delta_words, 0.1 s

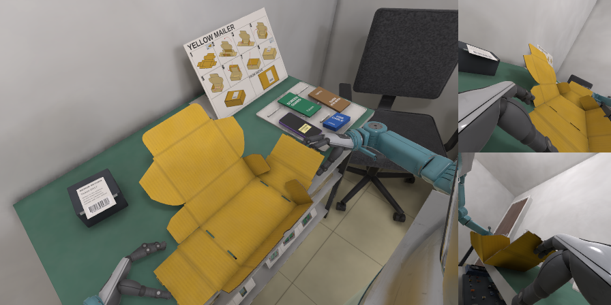R 208 630 535, -73 56 -39, -64 -77 8, 90, tips 15 -6 125, 21 99 126, 4 99 125. L -193 636 233, 90 36 25, 25 5 -97, 96, tips 15 11 123, 21 -104 125, 4 -104 126. Base. Camera 1471, -4 73 68, 100 6 0

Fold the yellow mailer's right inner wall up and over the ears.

R right 0 open 1t500501500i500501500m500500500 L left 22 down 9 away 30 tipnear 1t500499501i500500500m500500500 B500500500
